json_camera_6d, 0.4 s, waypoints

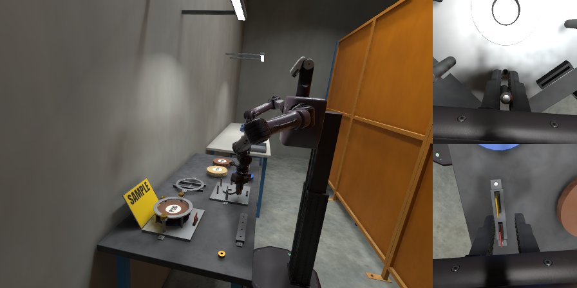R 235 61 1671, -7 96 25, -98 -12 17, 25. L 128 277 1252, -12 94 31, 83 -8 55, 9. Base. Camera 624, 7 -96 -25
{"right": {"position": [0.235, 0.061, 1.671], "rotation": [-0.198, 0.236, -0.951, -0.978, -0.117, 0.174], "gripper": 0.025}, "left": {"position": [0.128, 0.277, 1.252], "rotation": [-0.541, -0.323, 0.776, 0.833, -0.079, 0.548], "gripper": 0.009}, "base": [0.000, 0.000, 0.000]}

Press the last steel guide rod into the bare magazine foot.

{"right": {"position": [0.235, 0.062, 1.671], "rotation": [-0.198, 0.237, -0.951, -0.978, -0.117, 0.174], "gripper": 0.025}, "left": {"position": [0.127, 0.277, 1.249], "rotation": [-0.527, -0.322, 0.786, 0.842, -0.075, 0.534], "gripper": 0.000}, "base": [0.000, 0.000, 0.000]}
